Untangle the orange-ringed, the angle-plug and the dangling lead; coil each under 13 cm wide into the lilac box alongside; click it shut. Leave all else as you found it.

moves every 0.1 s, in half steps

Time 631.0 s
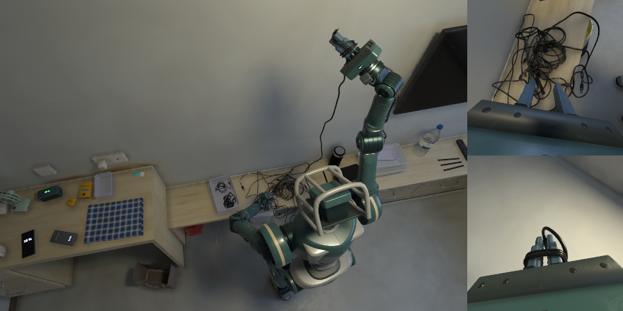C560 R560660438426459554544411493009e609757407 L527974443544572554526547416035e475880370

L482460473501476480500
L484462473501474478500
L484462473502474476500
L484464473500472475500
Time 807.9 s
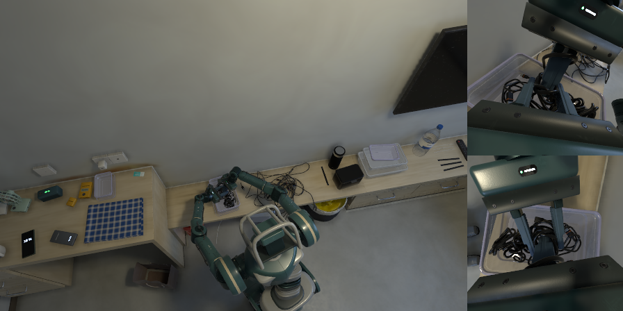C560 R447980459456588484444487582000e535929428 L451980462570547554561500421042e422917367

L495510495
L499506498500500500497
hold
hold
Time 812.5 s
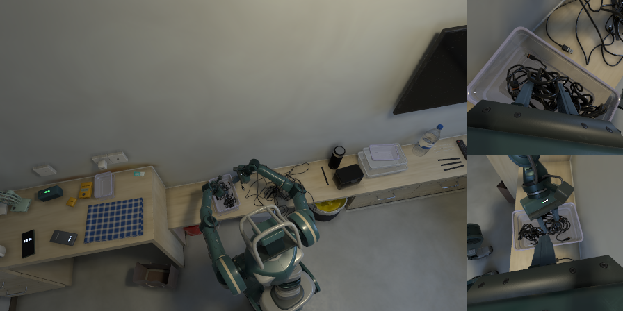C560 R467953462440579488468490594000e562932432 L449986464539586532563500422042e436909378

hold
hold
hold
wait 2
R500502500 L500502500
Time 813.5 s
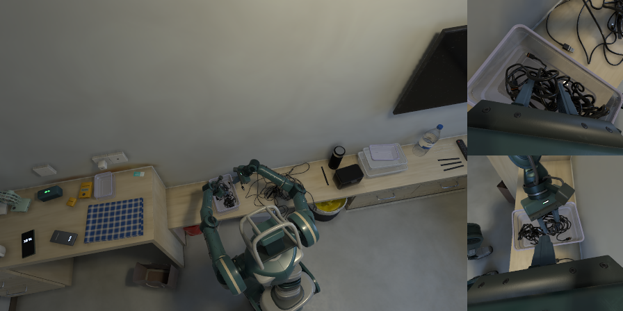C560 R467954462440579488468490594000e562933432 L449988464539586532563500422041e436910378

R500506500e500508500 L500506500e500506500
R500508500e500510500 L500508500e500508500
R500510500e500510500 L500508500e500510500
R500510500e502510500 L500510500e500510500
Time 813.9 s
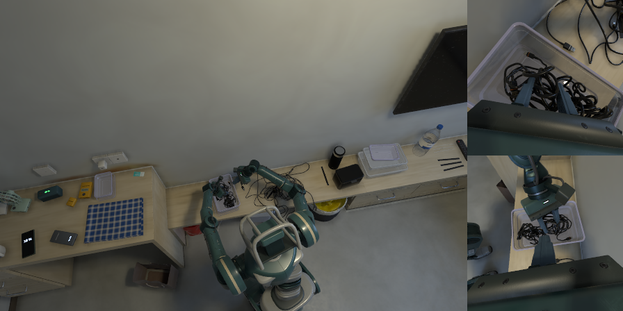C560 R467956462440579488468490594000e562935432 L450989464539586532563500422041e436911378

R500510500e502510500 L498510500e500510500
R500510502e502510500 L500510500e500510500
R500510500e500510500 L500510500e500510500
R500510500e500512500 L500512500e500512500
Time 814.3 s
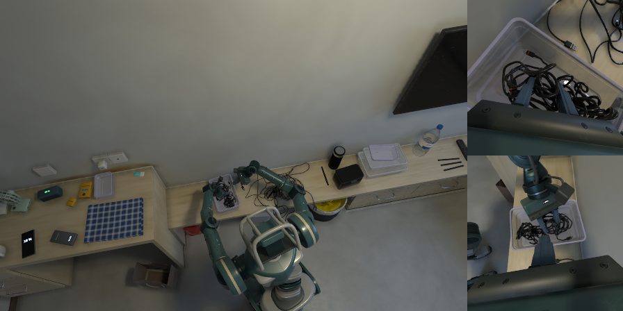C560 R467958462440579488468490594000e562937432 L449991464539586532563500422041e436914378

R500510500e500512500 L500512500e500512500
R500510500e500510500 L500510500e500510500
R500510500e502510500 L500510500e500510500
R500510500e502510500 L500510500e500510500
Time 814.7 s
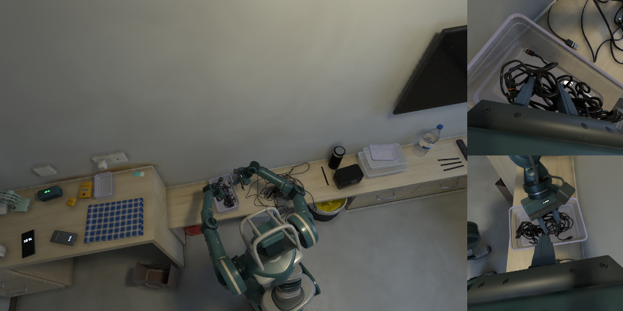C560 R467960462440579488468490594000e562939432 L449993464539586532563500422042e436916378

R500510500e500510500 L500512500e500510500
R500508500e500508500 L500512500e500510500
R500508500e500508500 L500514498e500510500
R500508502e500506500 L499514498e500510500
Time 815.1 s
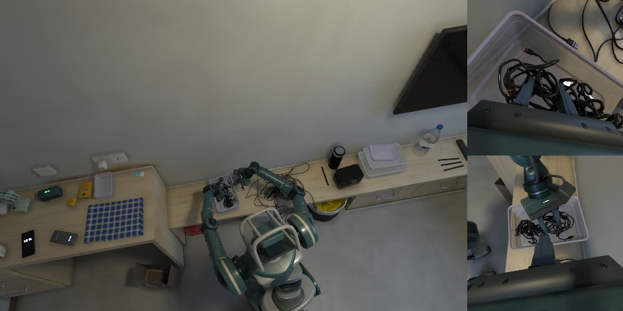C560 R467962462440579488468490594000e562941432 L450994464540586532563500422042e436917378

R500506502e500506500 L498512500e502508500
R500506500 L498512500e502508500
R500500500 L500500500500500500500
hold
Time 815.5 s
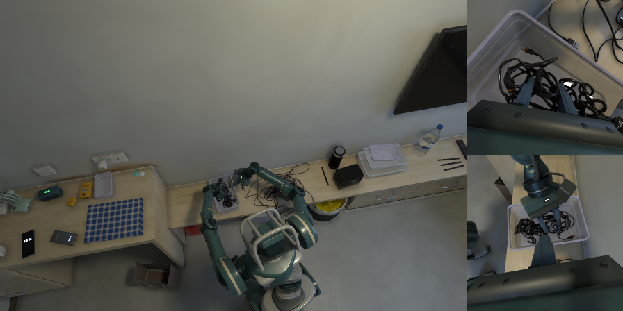C560 R467962462440579488468490594000e562942432 L449994464540586532563499422041e435918378

hold
hold
hold
L500502500500500500514
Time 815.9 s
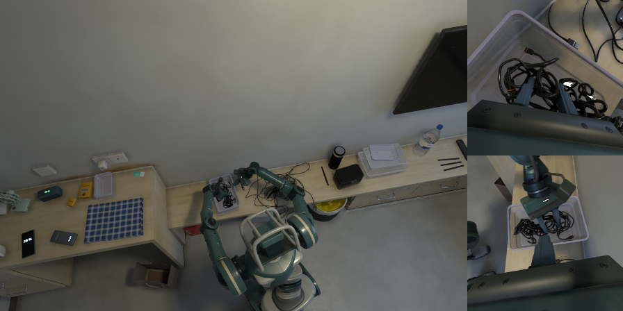C560 R467962462440579488468490594000e562941432 L449994464540586532563499422042e435917378

hold
hold
hold
hold
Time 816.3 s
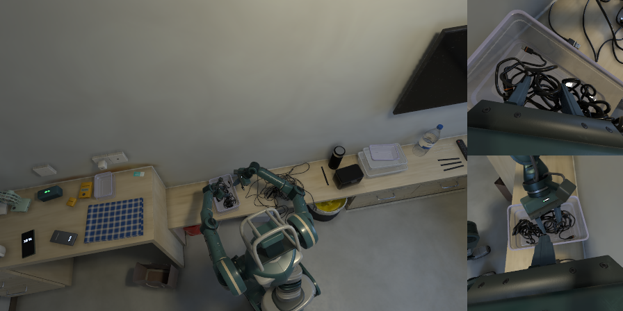C560 R467962462440579488468490594000e562941432 L449994464540586532563499422055e435918378

L499496498
L493486494
L487478493
L487476493
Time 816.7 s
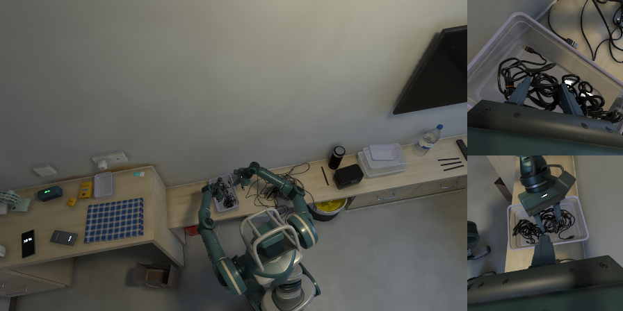C560 R467962462440579488468490594000e562941432 L448992463540586532563499422055e432914377

L490474491e470478489
L490474491
L488470491
L488466491
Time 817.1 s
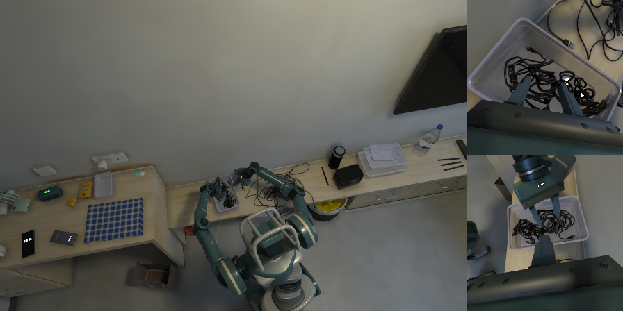C560 R467962462440579488468490594000e562941432 L446986461540586532563499422055e426909375

L486458490
L486456488
L486456488
L486456488
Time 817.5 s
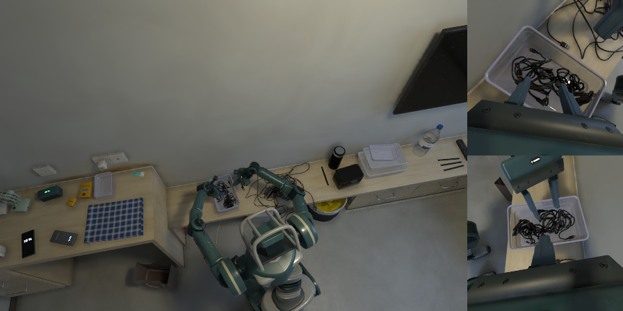C560 R467962462440579488468490594000e562941432 L443977459540586532563499422055e420901373

L491468494
L497486497
hold
L500500500
hold
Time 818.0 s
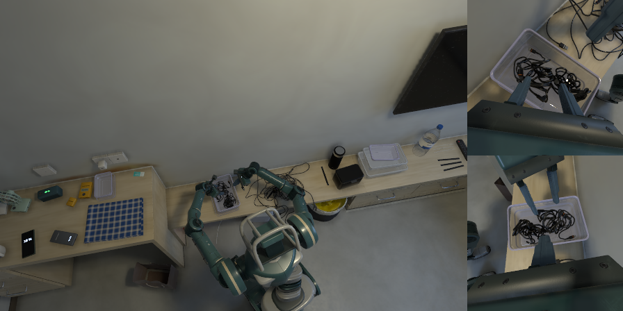C560 R467962462440579488468490594000e562941432 L442974458540586532563499422055e419898371

hold
R515496506498504500500 L510496511505486497460
R532492514498508500500 L518492519510472494460
R541490516496510499500 L521490524511466490460
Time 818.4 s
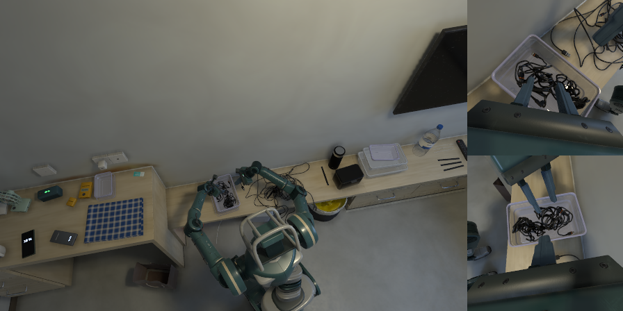C560 R471961464439579489471491595000e565941432 L445973461538583540572501431039e418896371

R539490516496510499500 L521492524511466490500
R537490515496510499500 L522494528508472494500
R539488516496510499500 L524498530507480496500
R539490516496510499500 L521504534
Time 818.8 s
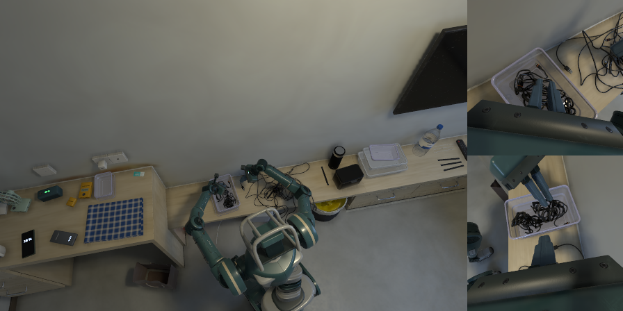C560 R479959467439579492478494597000e571940432 L449972467534579551583500445012e420893372

R538490513496508499500 L521508534
R525494508498506500500 L523512532
R507498504500502500500 L520514529
L513518524
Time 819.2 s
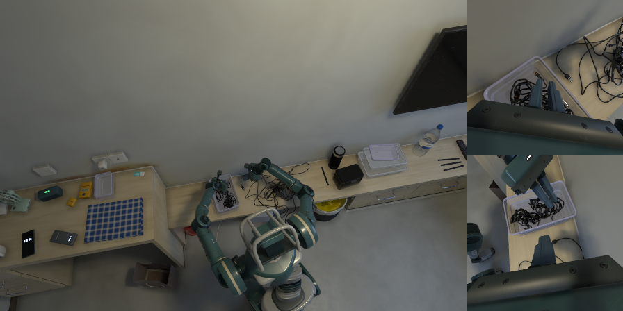C560 R483958468439579493481495598000e576940432 L453974473534579551584500445012e427899377

L508518516
L506522510
L503524503
L500526500
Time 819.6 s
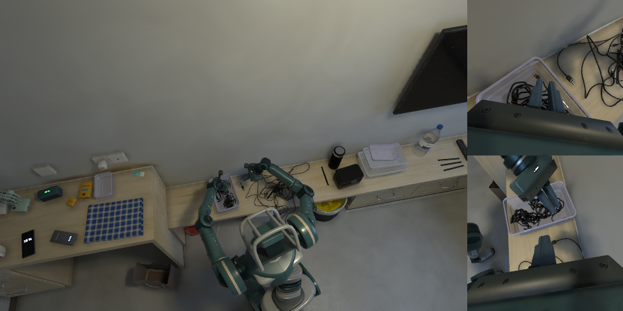C560 R483958468439579493481495598000e575940432 L454979475534579551583500445012e431904378

L497524497
L499516498
hold
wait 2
L498502500
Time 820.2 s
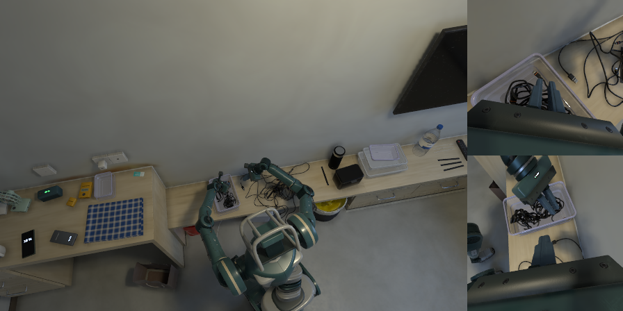C560 R483958468439579493481495598000e575940432 L454982475534579551583500445012e431907378

L498508500
L498512500
L499512498
L499510498
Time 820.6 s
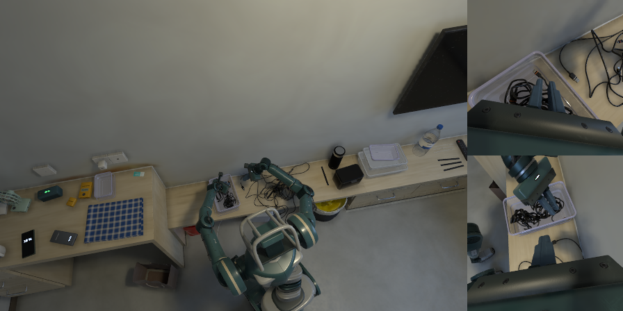C560 R483958468439579493481495598000e575940432 L454983474534579551583500445012e431908378

L497512497
L497512497
L497510495
L497508495
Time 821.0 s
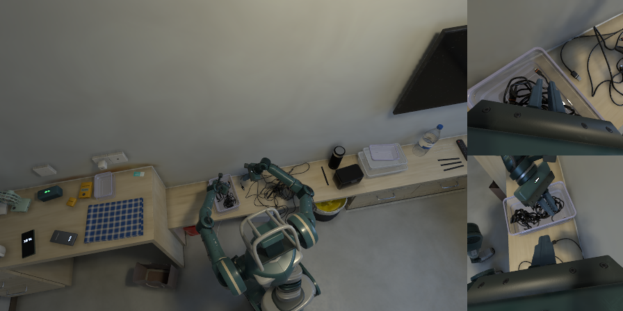C560 R483958468439579493481495598000e575940432 L453986474534579551583500445012e431910378

L496508493
L496508493
L494506490
L496504491
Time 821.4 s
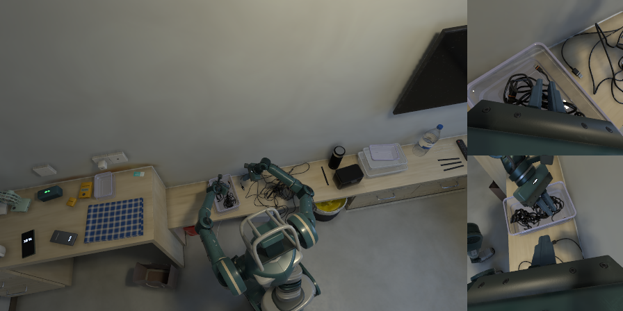C560 R483958468439579493481495598000e575940432 L452987472534579551583500445012e429910377

L494502490
L494504490
L495504488
L497504489
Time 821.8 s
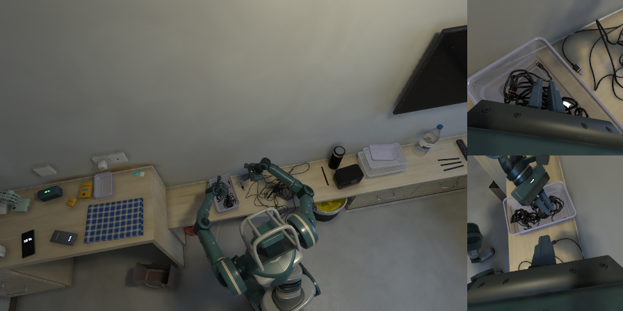C560 R483958468439579493481495598000e575940432 L451988470534579552583501445012e427909376

L494502490
L494502490
L494502490
L495502488
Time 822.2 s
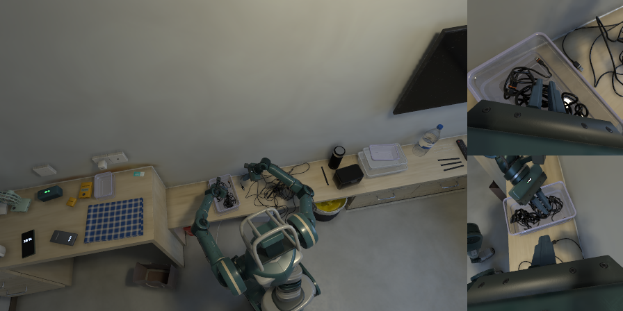C560 R483958468439579493481495598000e575940432 L450988468534579552583500445012e424908375

L495502488
L494502490
L494504490
L494504490
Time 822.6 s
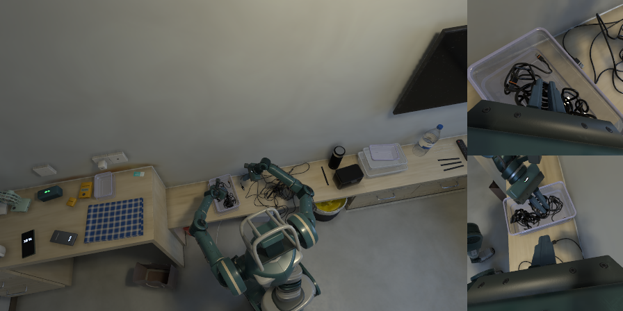C560 R483958468439579493481495598000e575940432 L449989466534579552583501445012e422907374

L495504488
L495502488
L494502490
L496502491
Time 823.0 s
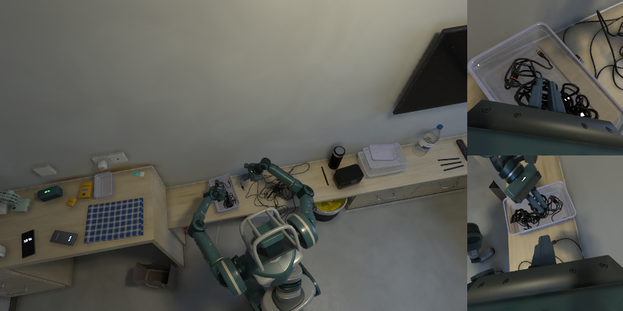C560 R483958468439579493481495598000e575940432 L447989464534579552583501445012e420906372

L496502493
hold
hold
hold
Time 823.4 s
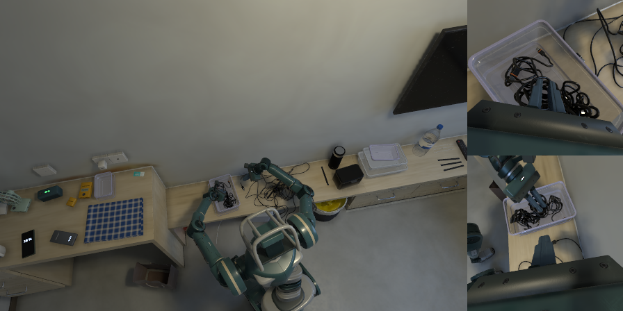C560 R483958468439579493481495598000e575940432 L447990463534579552583501445012e420906372

L500504500498500500500
L500508498495502503500
L499512496493502504500
L499514496493502504500
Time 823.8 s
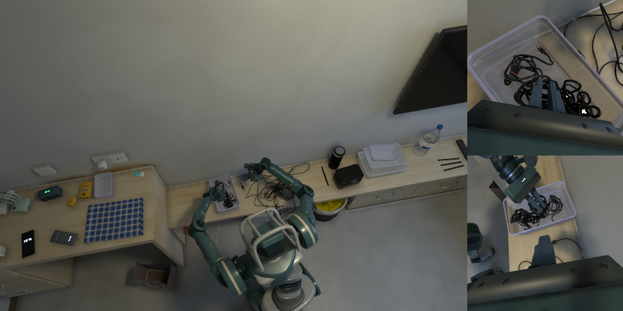C560 R483958468439579493481494598000e575940432 L446991462532581549583500444012e421906373

L499516494493504504500
L499516494493504504500
L498516493492502506500
L499514494493502504500
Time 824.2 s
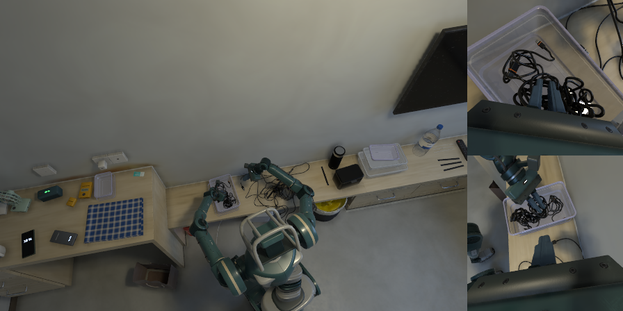C560 R483958468439579493481494598000e575940432 L446993462530584544582500443012e423906374

hold
hold
L499492496e491494494
L498474493e482482489
